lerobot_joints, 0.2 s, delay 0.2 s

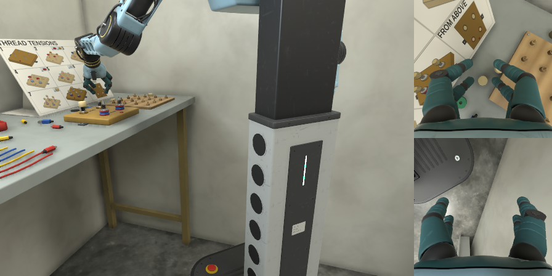R joints -12 5 -13 26 -51 -2 90, 134 -260 528, 22 -1 -98, 88 -42 20, 112, tips 19 -66 131, 19 66 131, -19 66 131, -19 -66 131. L joints 23 29 -1 64 44 -56 60, 620 409 909, 60 -14 -79, -22 -97 1, 33, tips 19 25 131, 19 -25 131, -19 -25 131, -19 25 131. Torso joints 829. Base. Camera -653 503 1076, 86 -40 -31, -42 -91 -1
{"right_j1.pos": -11.8, "right_j2.pos": 5.4, "right_j3.pos": -13.2, "right_j4.pos": 25.9, "right_j5.pos": -51.2, "right_j6.pos": -1.7, "right_j7.pos": 90.4, "right_grip.pos": 100, "right_thumb_x.pos": 18.6, "right_thumb_y.pos": -65.9, "right_thumb_z.pos": 131.1, "right_index_x.pos": 18.6, "right_index_y.pos": 65.7, "right_index_z.pos": 131.2, "right_middle_x.pos": -18.6, "right_middle_y.pos": 65.7, "right_middle_z.pos": 131.2, "right_ring_x.pos": -18.6, "right_ring_y.pos": -65.8, "right_ring_z.pos": 131.2, "left_j1.pos": 23.3, "left_j2.pos": 28.6, "left_j3.pos": -0.5, "left_j4.pos": 64.5, "left_j5.pos": 44.4, "left_j6.pos": -56.5, "left_j7.pos": 60.2, "left_grip.pos": 30, "left_thumb_x.pos": 18.6, "left_thumb_y.pos": 24.9, "left_thumb_z.pos": 130.7, "left_index_x.pos": 18.6, "left_index_y.pos": -24.7, "left_index_z.pos": 131.4, "left_middle_x.pos": -18.6, "left_middle_y.pos": -24.7, "left_middle_z.pos": 131.0, "left_ring_x.pos": -18.6, "left_ring_y.pos": 24.8, "left_ring_z.pos": 131.2, "t1.pos": 829.1, "forward.pos": 0.0, "left.pos": 0.0, "turn_left.pos": 0.0}

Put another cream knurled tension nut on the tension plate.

{"right_j1.pos": -11.8, "right_j2.pos": 5.4, "right_j3.pos": -13.1, "right_j4.pos": 25.9, "right_j5.pos": -51.2, "right_j6.pos": -1.7, "right_j7.pos": 90.4, "right_grip.pos": 100, "right_thumb_x.pos": 18.6, "right_thumb_y.pos": -65.8, "right_thumb_z.pos": 131.2, "right_index_x.pos": 18.6, "right_index_y.pos": 65.7, "right_index_z.pos": 131.2, "right_middle_x.pos": -18.6, "right_middle_y.pos": 65.7, "right_middle_z.pos": 131.2, "right_ring_x.pos": -18.6, "right_ring_y.pos": -65.7, "right_ring_z.pos": 131.2, "left_j1.pos": 19.3, "left_j2.pos": 24.5, "left_j3.pos": 0.6, "left_j4.pos": 68.9, "left_j5.pos": 29.7, "left_j6.pos": -50.7, "left_j7.pos": 79.2, "left_grip.pos": 30, "left_thumb_x.pos": 18.5, "left_thumb_y.pos": 24.8, "left_thumb_z.pos": 130.6, "left_index_x.pos": 18.6, "left_index_y.pos": -24.8, "left_index_z.pos": 131.5, "left_middle_x.pos": -18.6, "left_middle_y.pos": -24.9, "left_middle_z.pos": 131.0, "left_ring_x.pos": -18.6, "left_ring_y.pos": 24.2, "left_ring_z.pos": 130.8, "t1.pos": 829.2, "forward.pos": -0.1, "left.pos": 0.0, "turn_left.pos": 0.0}
